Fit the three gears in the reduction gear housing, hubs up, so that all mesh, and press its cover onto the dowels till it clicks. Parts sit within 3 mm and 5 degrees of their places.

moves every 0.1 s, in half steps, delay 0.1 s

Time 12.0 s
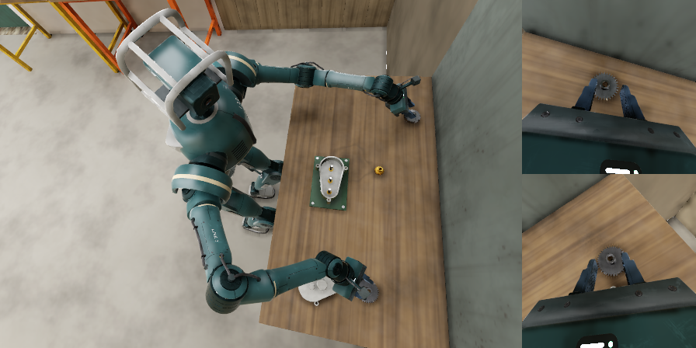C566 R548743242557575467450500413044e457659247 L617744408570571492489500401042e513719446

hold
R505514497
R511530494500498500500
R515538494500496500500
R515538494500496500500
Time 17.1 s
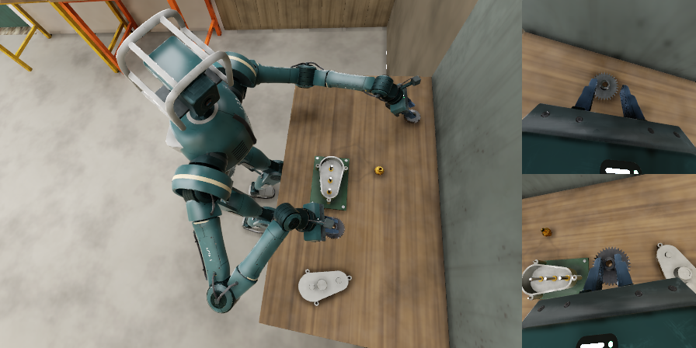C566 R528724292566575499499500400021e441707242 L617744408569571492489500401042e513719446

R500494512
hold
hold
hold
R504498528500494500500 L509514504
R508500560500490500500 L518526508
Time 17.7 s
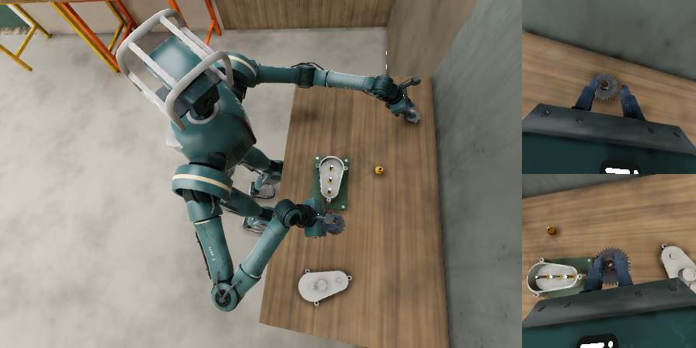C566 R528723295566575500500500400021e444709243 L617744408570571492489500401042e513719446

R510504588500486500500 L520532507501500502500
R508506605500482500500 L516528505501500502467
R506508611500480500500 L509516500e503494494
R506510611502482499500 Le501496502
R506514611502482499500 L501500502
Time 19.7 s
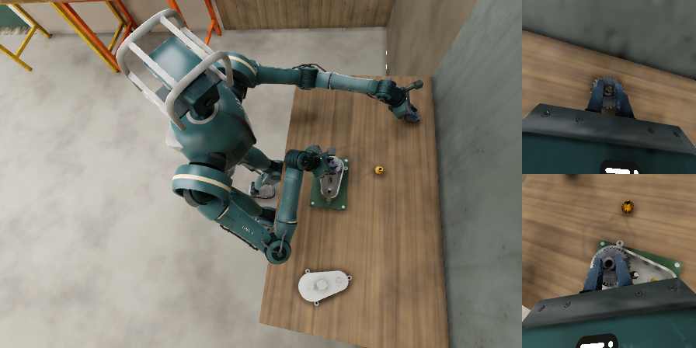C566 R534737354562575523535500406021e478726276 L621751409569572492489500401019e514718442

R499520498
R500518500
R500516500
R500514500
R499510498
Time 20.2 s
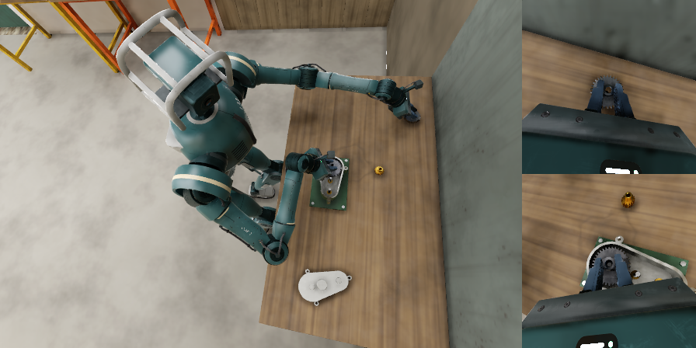C566 R534743354562575523535500406021e476729275 L621751409569572492489500401019e514718442

R499508498
hold
hold
hold
R500498500500500500513 L493484495500502500500
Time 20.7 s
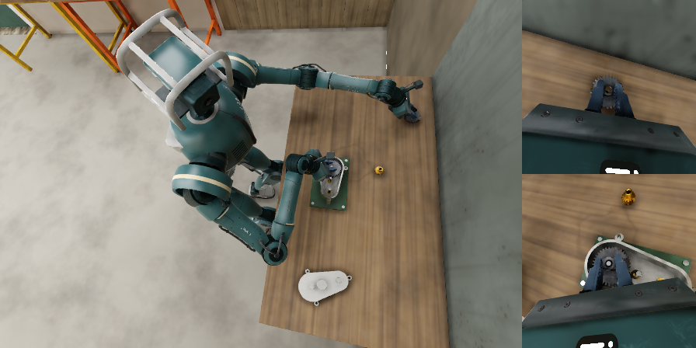C566 R533744354562575523535500406021e475729275 L621751409569572492489500401019e514718442

R500494500 L481468486500504500500
R497480499 L458458466499510498500
R498466496500498500523 L436458451499516498500
R494468481500494500500 L423462439500518500500
R491474459498490501500 L416466434500518500500
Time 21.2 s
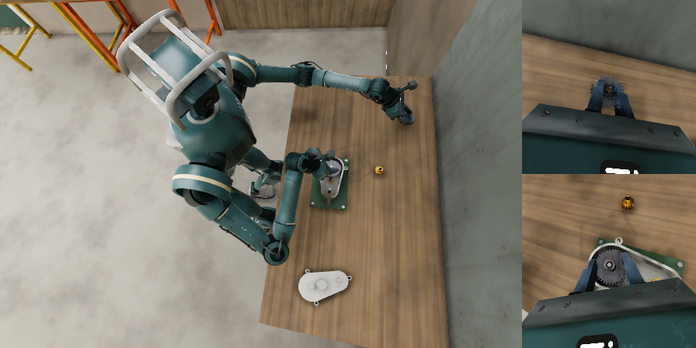C566 R533739353562575524536500407048e476728275 L611743401568572486480500402019e512720448

R486482433499484503500 L414468431500518500500
R483486411499480503500 L411470430500520500500
R480492401497478504500 L411472430500520500500
R480494397497476504500 L410476431498520501500
R480496397497476504500e407440421 L411476430498520501500
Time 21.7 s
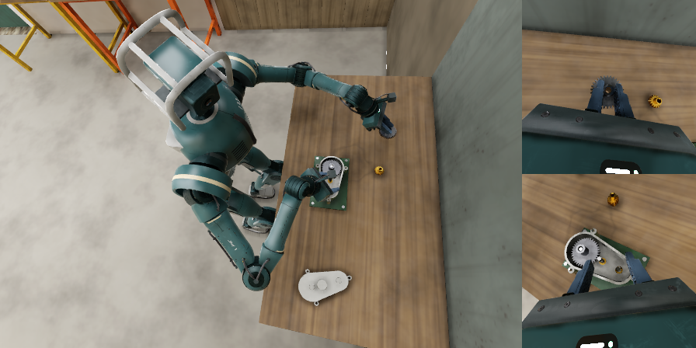C566 R529735331555577532552500414057e463720256 L587735383565572475463501407019e508723452

R480498397497476504500 L411476430500520500500
R480500397497476504500 L409478429500520500500
R479502395496476502500 L408480427500520500500
R480502397496478502500 L409482429500520500500
R482502396496476502500 L408484427498520501500
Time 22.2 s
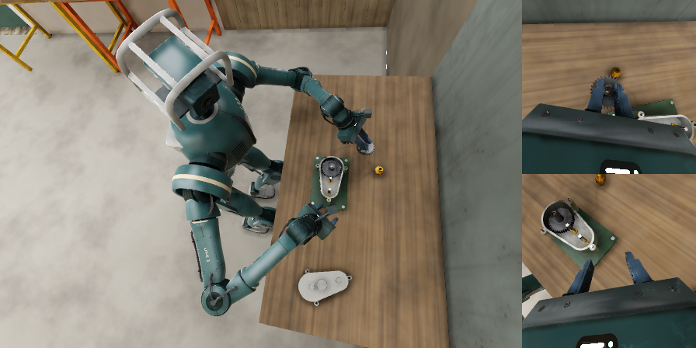C566 R523735303544580542569500428057e439704240 L562730364559572464447501415019e508726448

R480504397496476502500 L410486431498518501500
R480504397496476502500 L410490431500518500500
R480506397495476503500 L411498433500520500500
R482508396495476503500 L418506438500518500500
R481512394495476503500 L438516454500514500500
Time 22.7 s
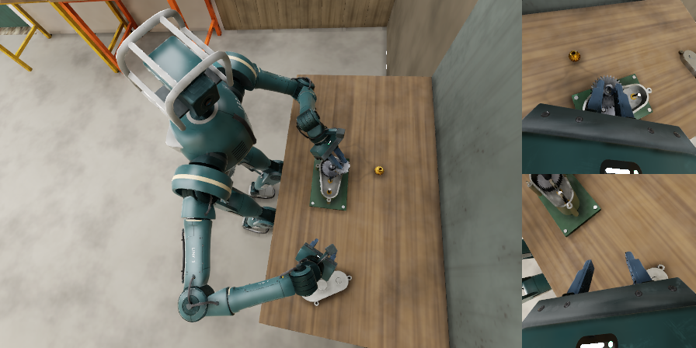C566 R518737274532582547583500445057e426694237 L538728346552572454433500426019e509728436

R479514395496476502500 L461522471500510500500
R482516400496478502500 L482516487
R485520410494480501500
R489524438496484500500
R494526464496488502500
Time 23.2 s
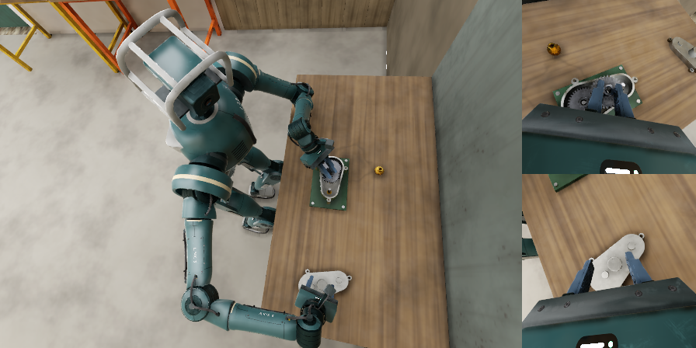C566 R513741247520584550593500463057e428695237 L531732341549572451429501430019e508731432

R499518485
hold
hold
hold
hold
hold
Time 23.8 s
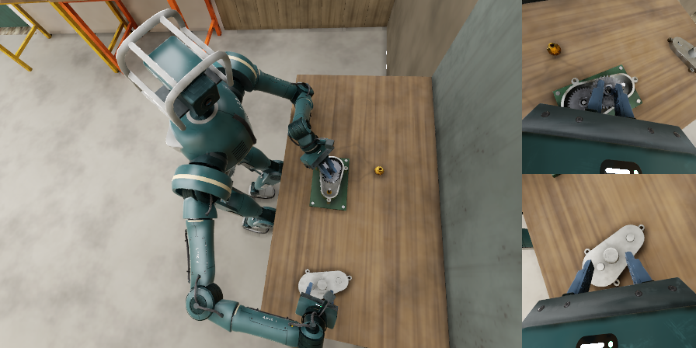C566 R512744244518585550594500466057e430697238 L531732341549572451429501430019e508731432

L502502499
L504508498
L504512498
L500514500
L498518501
L498522501
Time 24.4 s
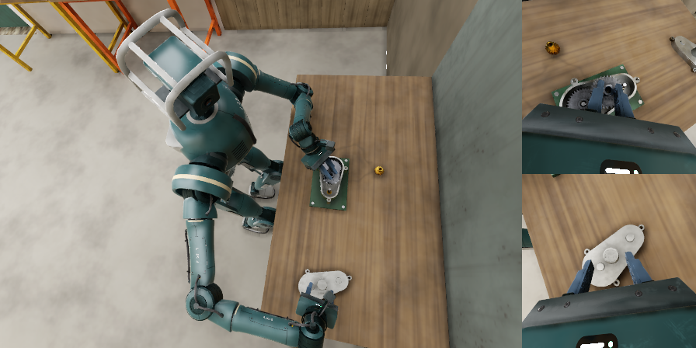C566 R512744244518585550594500466057e430697238 L531734340549572451429501430019e507732432

L500520500
L500518500
L500516500500496500500
L500514500499494498500
L500510500499494498500
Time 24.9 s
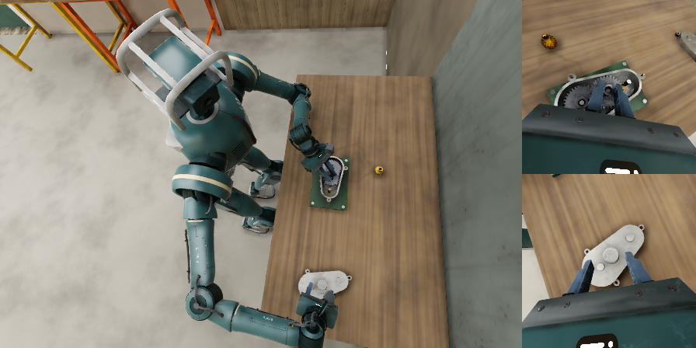C566 R512744244518585550594500466057e430697238 L531740340550572452430501429019e505734434

L500508500
hold
hold
L500500500500500500514
L500496500
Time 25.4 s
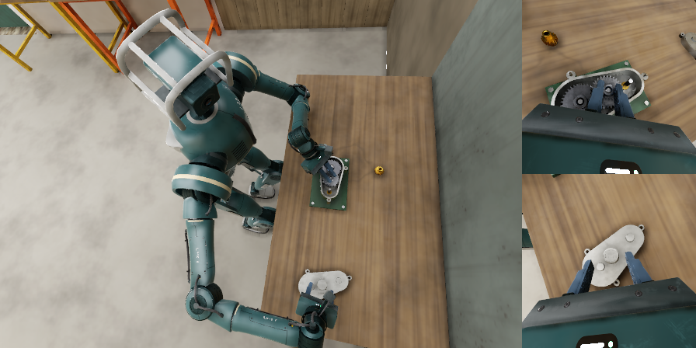C566 R512744244518585550594500466057e430697238 L531742340552572453432501427019e504735434

L503480501
L510466501500498500507
L534468511500494500500
L562476521501490502500
L584488529501488502500
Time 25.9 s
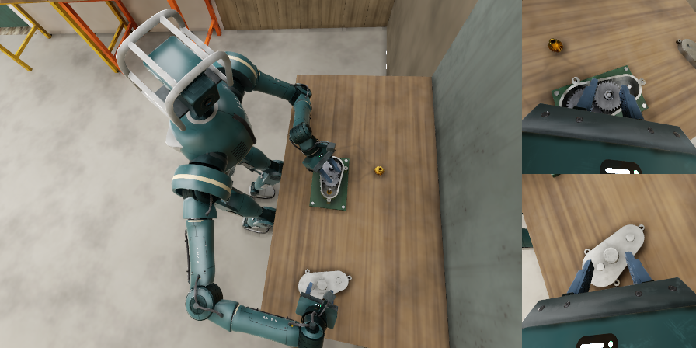C566 R512744244518585550594500466057e430697238 L535736341553571454433501426040e506732433

L597496531501486502500
L602506533501486502500
L602512533501486502500
L598522528501486502500
L587528521500488500500
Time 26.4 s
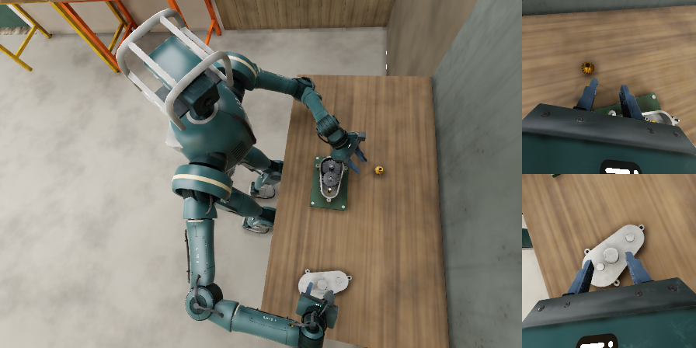C566 R512744244518585550594500466057e430697238 L560736349556573461443500418040e510727436

L563530511500490500500
L539528501500494500500
L517518498
L504506500500498500500
hold
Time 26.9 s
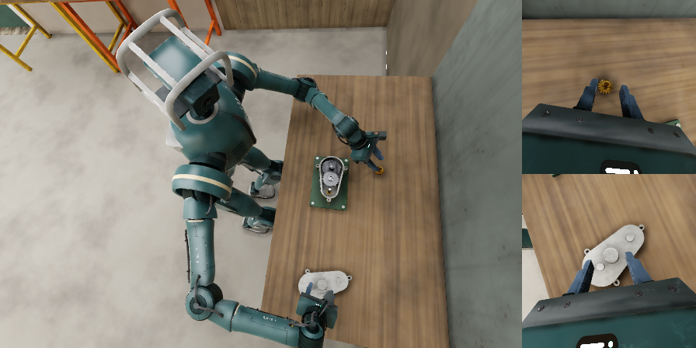C566 R512744244518585550594500466057e430697238 L576743352558574466449500414040e511726434

hold
L507520496
L517538493
L518542492
L516534491501502497500
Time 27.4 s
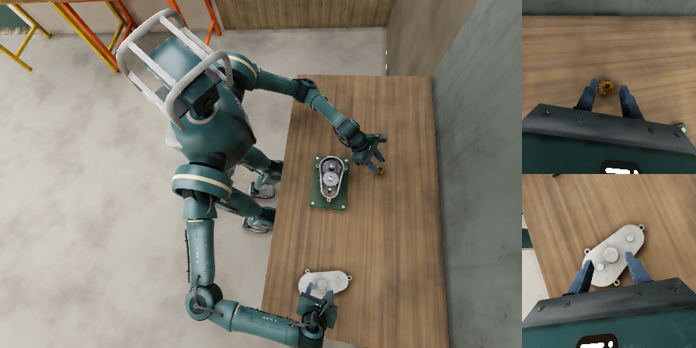C566 R512744244518585550594500466057e430697238 L578747351558574466450500413040e510727433

L508520493
hold
hold
L501500502500498500468
hold
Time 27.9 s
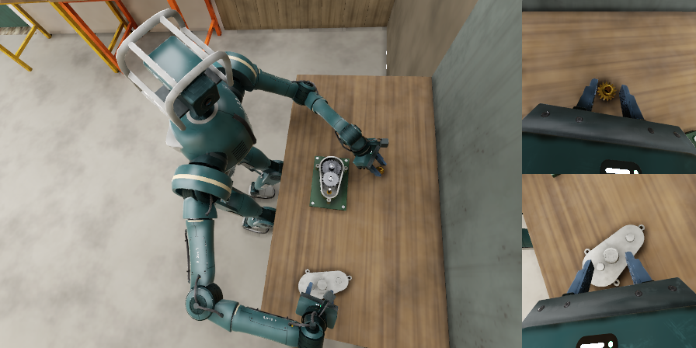C566 R512744244518585550594500466057e430697238 L580751350559573466449501414040e510728432

hold
hold
hold
hold
R500502500 L499494498500502500500
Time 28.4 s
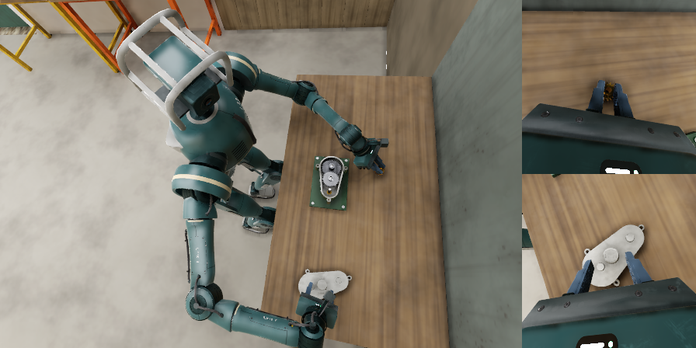C566 R512744244518585550594500466057e430697238 L580752350559573466450501413017e510728432

R505514504 L494474497500504500500
R508530510 L487450493500506500500
R508538514 L464438483500508500500
R508538514 L440436474500512500500
R505532513 L424440466500514500500
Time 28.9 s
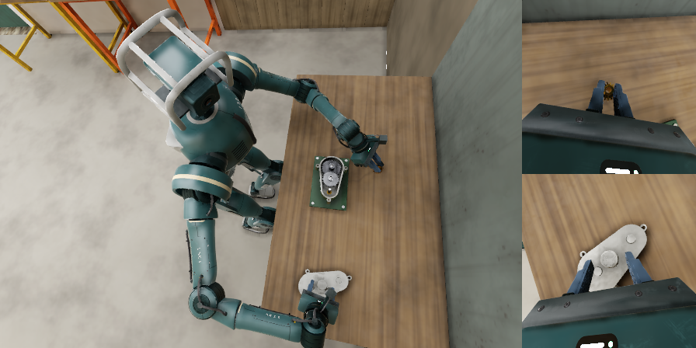C566 R514750247518585550594500466057e431699238 L574741348557573463445501416017e511725432

R503526510499500498466 L416450464501514502500e500500484
R503514505 L411460462501514502500
R501504502 L407464460498514501500
L407472460498516501500
L404480459500516500500
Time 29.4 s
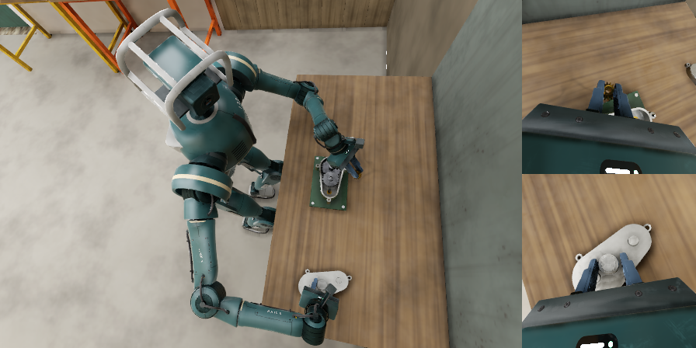C566 R515755249518585550594500467035e432701239 L550729338552573456435500424017e512725428

L407494460500514500500
L416506464501512502500e498504476
L441520475501510502500e503496494
L468528488500508500500e501500506
L488520495e498504508
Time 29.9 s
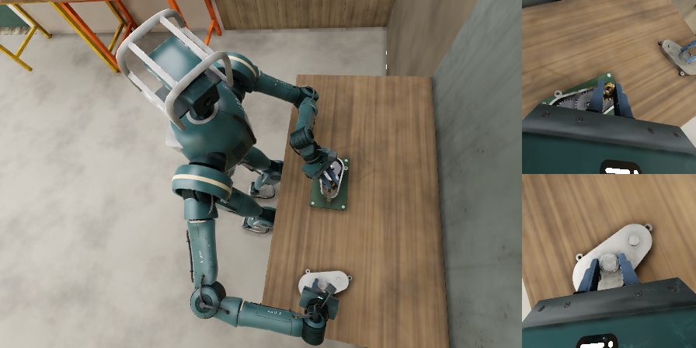C566 R515755249518585550594499467034e432701239 L530730329546574451426501432017e512725422

hold
L500500500
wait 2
L501504502
L501510502
L500514500
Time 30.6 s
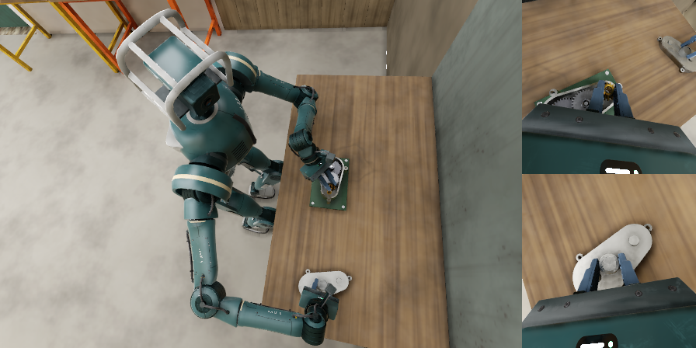C566 R515755249518585550594499466034e432701239 L529732329546574450426501433017e511726423

L500516500
L498520501
L498522501
L499522503
L499520503
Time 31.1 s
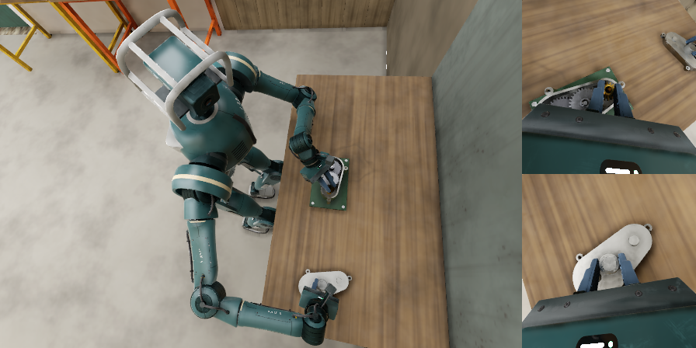C566 R515755249518585550594499466034e432701239 L529736329546573450426501433017e510728424

L498518501
L498516501
L499512503
L499508503
L499506503
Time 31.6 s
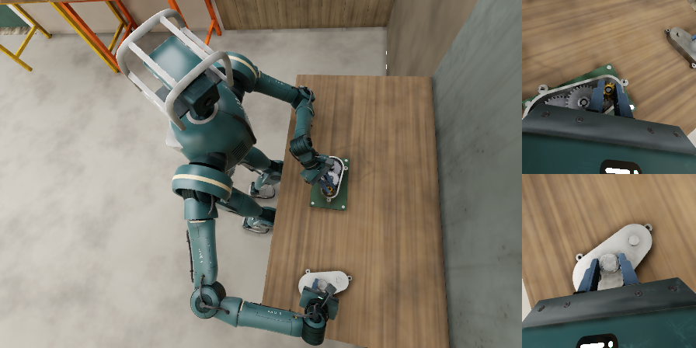C566 R515755249518585550594499467034e432701239 L529741329546573450426500433017e508730426

hold
hold
R500480504500506500500 L500500500500500500514
R503460514500516500500 L500496500
R508450532500526500500 L500480500
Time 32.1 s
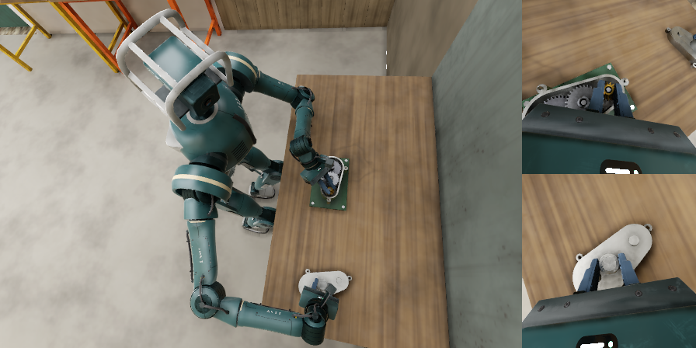C566 R515755249518585550594500466034e431700238 L529742329546573449426500433017e508730426

R512454546503532501500 L503466505500498500500
R513460557503536501500 L512464526500492500500
R513466561502536499500 L520466548500486500500
R513470566500536500500 L531468572500482500500
R513472566501538502500 L536472587501478502500
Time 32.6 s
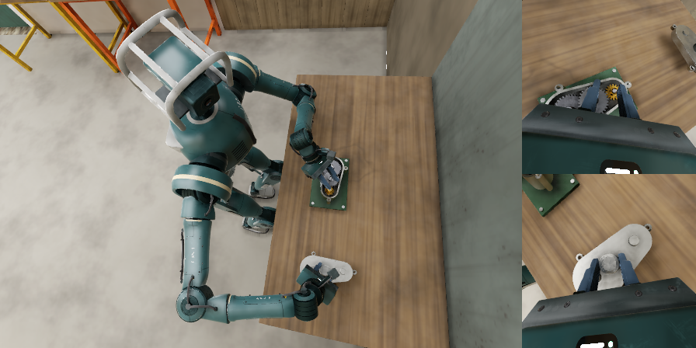C566 R518742261533585541579499439034e425693237 L531734334549573452429500429031e510728428

R512474564503538501500 L539478595501476502500
R512478564502536499500 L538480593501476502500
R512482567500538500500 L539482595500476500500
R512482567501538502500 L539484595500478500500
R512482564503536501500 L538484598501478502500
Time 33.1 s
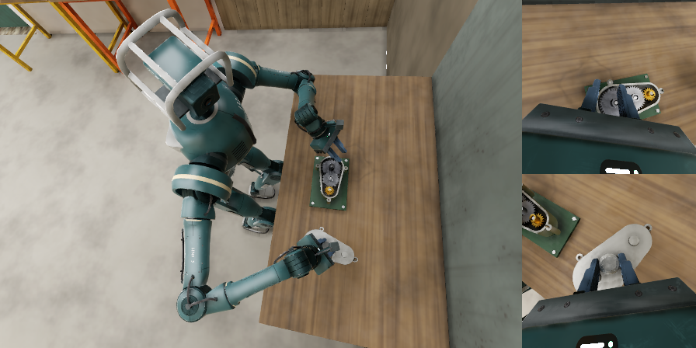C566 R521737277544585529556499417034e427694237 L541728357556574462444500417031e509725445

R513484566503536501500e560536513 L538484598501476502500
R512486567501538502500e571540518 L540486597500476500500
R512486567501538502500 L540488597500476500500
R511486565501538502500 L535490593501478502500
R511488565500538500500 L533490585503480501500
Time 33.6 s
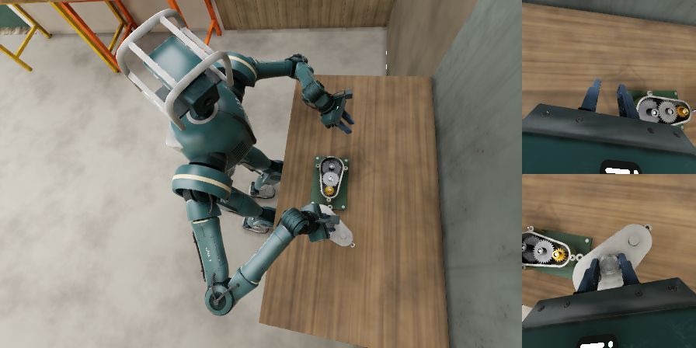C566 R525732297551585510520500402034e444705242 L552724386563574476466499406031e504721463

R511490565500538500500 L526494568502484499500
R509490566501538502500 L518498545500488500500
R510490568501538502500e597502565 L510498522
R510492568500536500500e593478565 L504500507500498500500
R510494568500536500500e586468565
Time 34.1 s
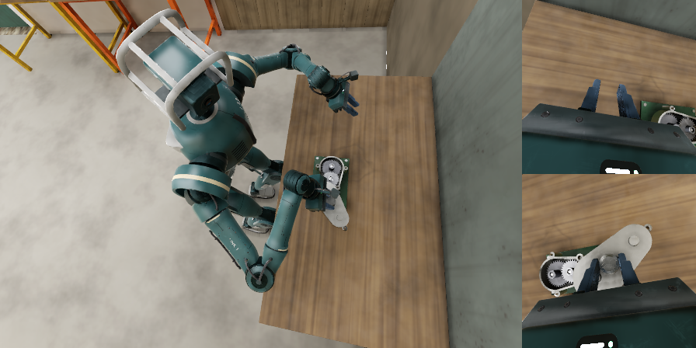C566 R528729315551585491484500401034e471712257 L558722402565574485478500402031e500717472

R508496569503538501500e579462569 L497500499
R508498569501538502500e573458574
R507500567500536500500e565448576
R506508565500534500500e555446575
R505514559500534500500e544454572
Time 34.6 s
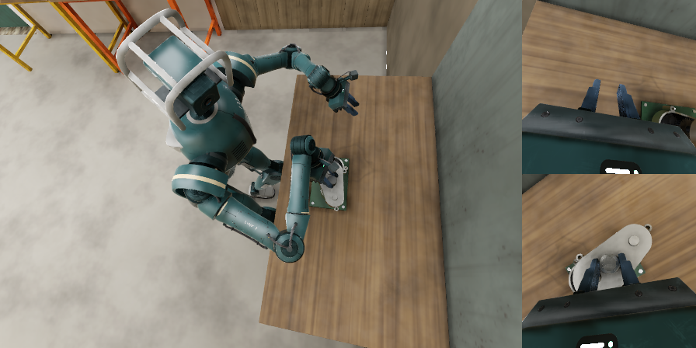C566 R530728332546585475453499411034e492701277 L558722402565574485478500402031e499717472

R503518542503526501500e527466549
R501518522503518501500e514478529
R499512507e506490515
R499504503500502500500e502496504
hold
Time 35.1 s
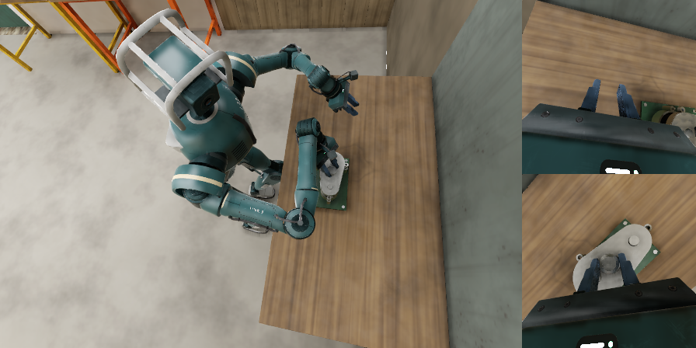C566 R532733343539585465433499426034e499693288 L558722402565574485478500402031e499718472

hold
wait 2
R500504500497502499500
R502508499
R502510499497500499500e502490504
R501508497496500497500
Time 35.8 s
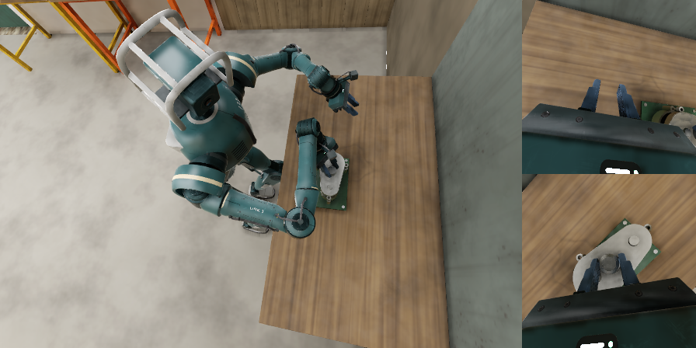C566 R532734343539585463433499426034e499693289 L558722402565574485478500402031e500718472

R502508499 L500500500
R500510500e500500500
R500510500e501494502
R500510500e501494502
R498510501e501494502
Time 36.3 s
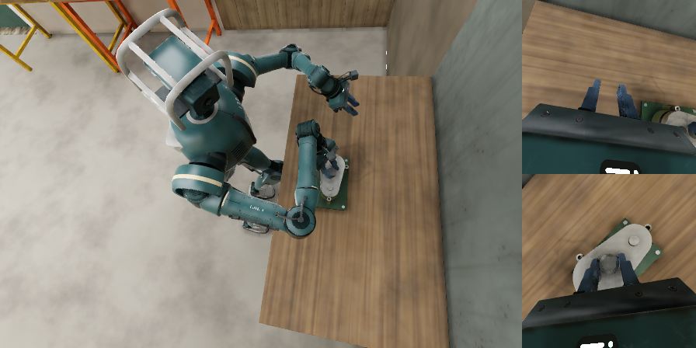C566 R532737343540584462432498426034e499691289 L558723402565574485478500402031e499717472

R500510500e501494502
R500510500e501496502
R500516500
R500520500501500502500e500500500
R500526500
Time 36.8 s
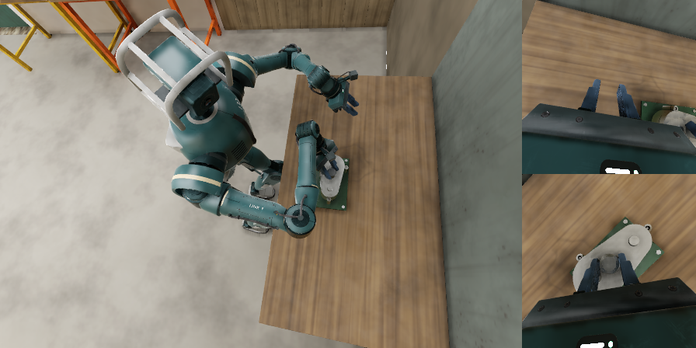C566 R532738343540583461432498426034e500690290 L558722402565574485478500402031e499718472

R500530500
R502500499501500502500
R500500500
hold
hold
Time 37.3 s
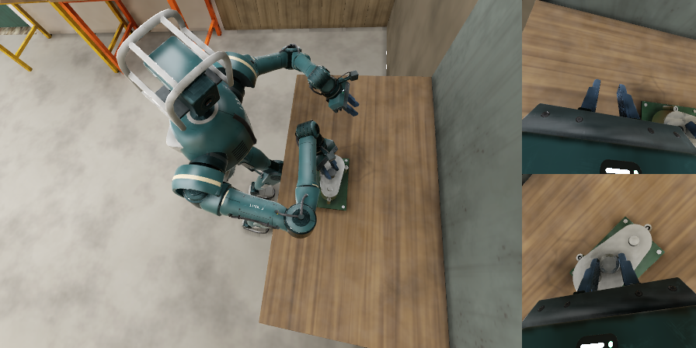C566 R532738343540583461432498426034e500689290 L558723402565574485478500402031e499718472

hold
hold
R500496500501500502500
R497494499e500484496
R497492499
hold
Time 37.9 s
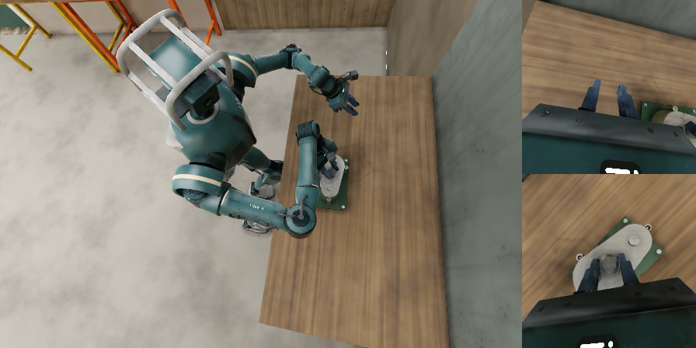C566 R532738343539584462432498426034e500687289 L558723402565574485478500402031e500718472

hold
R498498501500500500500
hold
hold
hold
R500498500
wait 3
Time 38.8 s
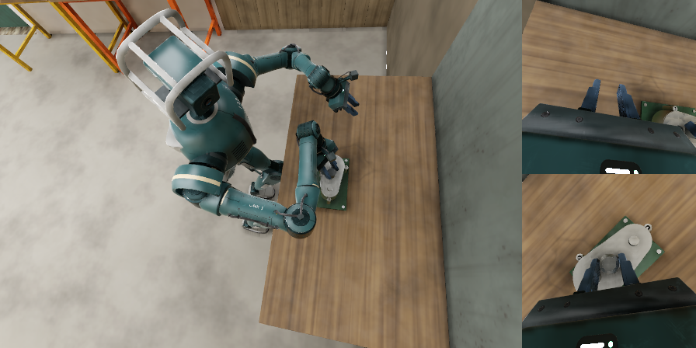C566 R532738343539584462432498426034e500687289 L558723402565574485478500402031e499717472

R500500500500500500510
R500500500500500500509
hold
hold
R500494500500500500512
R498472501e502468499
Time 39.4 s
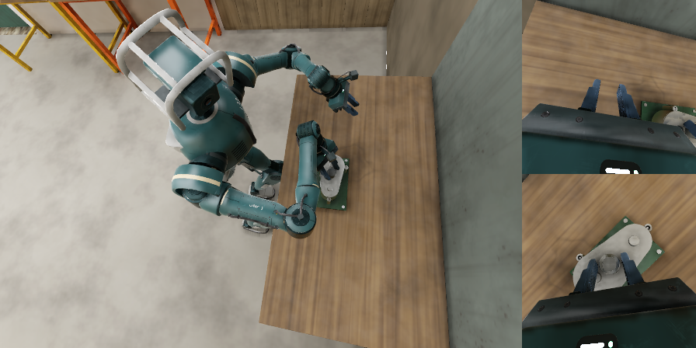C566 R532738343539584462432498426043e500687289 L558722402565574485478500402031e499717472

R495448496500496500500e498438496
R487436480499484498500e485414472
R476434461500474500500e466404446
R466440443500468500500e450426420
R464450438500470500500e443460413
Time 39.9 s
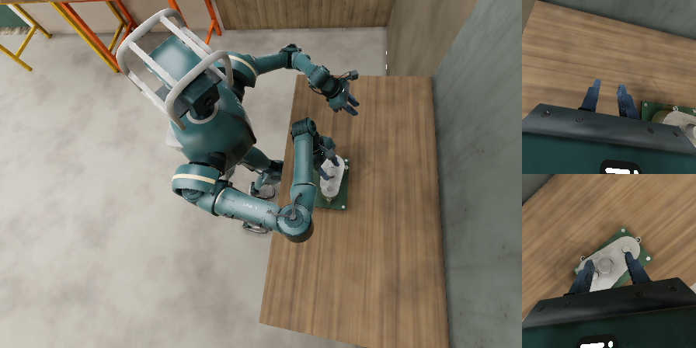C566 R529725339543583466441498420055e496670283 L558723402565574485478500402031e499717472

R470464450500476500500
R480476468498484501500
R491488484
hold
R500500500500500500500
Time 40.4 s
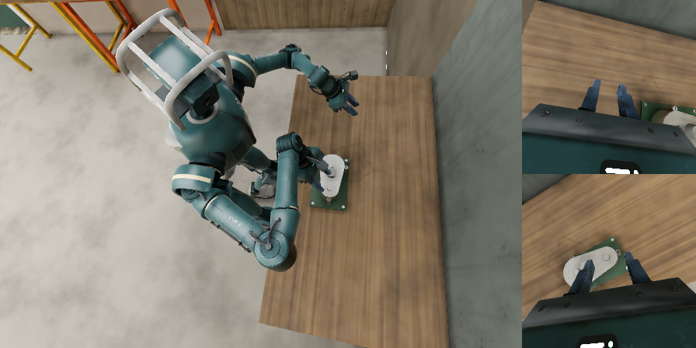C566 R523716328549583475457498410055e485664267 L558722402565574485478500402031e499717472

hold
hold
hold
hold
hold
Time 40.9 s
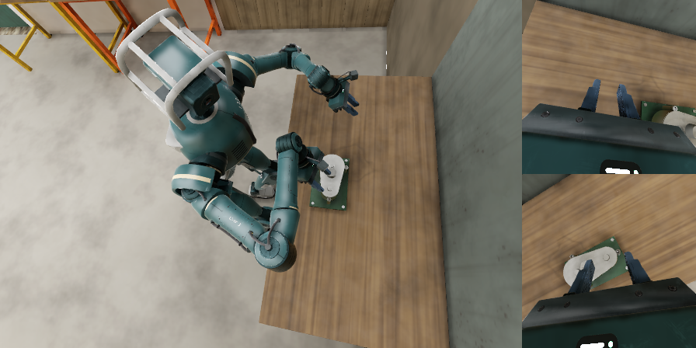C566 R522716327549583475457498410055e485664267 L558723402565574485478500402031e499717472

hold
hold
hold
hold
hold
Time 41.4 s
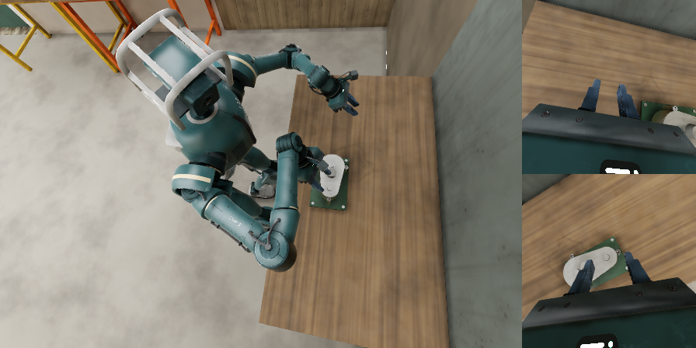C566 R522716327549583475457498410055e485664267 L558722402565574485478500402031e499717472

done
